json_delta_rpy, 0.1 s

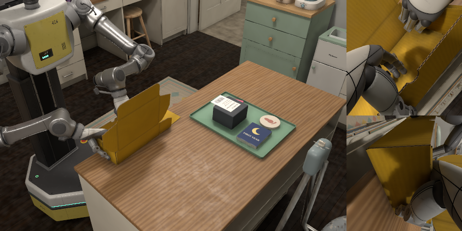R 651 -212 864, 71 -9 -70, 13 99 0, 3, tips 17 39 133, 23 58 134, 6 59 133, -12 59 131. L 581 -56 863, -11 6 -99, -89 44 13, 68, tips 12 -11 134, 24 -94 135, 6 -97 134, -11 -88 132. Base. Camera 1418 -857 1822, -45 64 -62, 82 57 -1

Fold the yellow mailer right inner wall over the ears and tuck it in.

{"right": {"position": {"x": 0.4, "y": -0.2, "z": -0.3}, "grip": 0.00}, "left": {"grip": 0.51}}
